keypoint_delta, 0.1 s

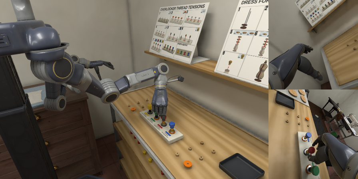R 109 502 763, 0 100 0, -18 0 -98, 22, tips 15 21 124, 15 73 126, 6 43 74, -10 40 66, -21 39 60. L -231 389 1188, 45 87 21, -78 50 -37, 96, tips 15 12 123, 21 -106 124, 4 -106 125, -13 -107 122, -28 -104 102. Base. Camera 589, -3 41 91, 100 8 0

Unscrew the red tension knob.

R499500499501499505499499496t500500500i500500500m500500500r500500500l500500500 L500500500500499500500499499
